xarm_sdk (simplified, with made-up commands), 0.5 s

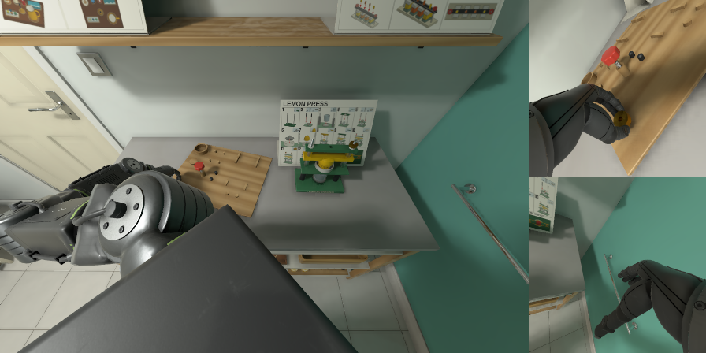R 520 -228 406, 0 0 -100, 100 0 0, 81, tips 13 -10 103, 18 89 104, 3 90 105, -11 90 102, -24 88 86. L 109 660 32, 0 0 -100, -96 -27 0, 23, tips 13 -23 104, 20 -58 105, 6 -59 104, -8 -33 51, -18 -33 46. Base. Head 48 52. Camera 102 57 662, 41 46 -79, 74 -67 0
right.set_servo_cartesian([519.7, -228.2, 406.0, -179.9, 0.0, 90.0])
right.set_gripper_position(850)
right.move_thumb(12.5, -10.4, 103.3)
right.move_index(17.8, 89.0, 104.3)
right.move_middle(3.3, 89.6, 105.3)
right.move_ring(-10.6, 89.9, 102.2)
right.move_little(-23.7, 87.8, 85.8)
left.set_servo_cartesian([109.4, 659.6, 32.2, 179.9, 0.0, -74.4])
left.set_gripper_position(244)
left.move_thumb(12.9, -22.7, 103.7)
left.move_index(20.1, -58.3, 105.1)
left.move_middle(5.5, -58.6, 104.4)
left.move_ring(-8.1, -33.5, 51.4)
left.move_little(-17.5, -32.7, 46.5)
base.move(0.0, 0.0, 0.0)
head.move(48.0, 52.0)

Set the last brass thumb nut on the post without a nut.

right.set_servo_cartesian([519.3, -228.5, 406.2, -179.9, -0.1, 90.0])
left.set_servo_cartesian([169.7, 612.4, 114.6, 180.0, 0.4, -72.7])
left.set_gripper_position(82)
left.move_thumb(13.9, -35.7, 100.7)
left.move_index(19.1, -51.3, 104.1)
left.move_middle(4.5, -51.6, 103.4)
left.move_ring(-8.1, -34.4, 48.2)
left.move_little(-17.7, -33.8, 43.4)
base.move(0.1, 0.0, 0.0)
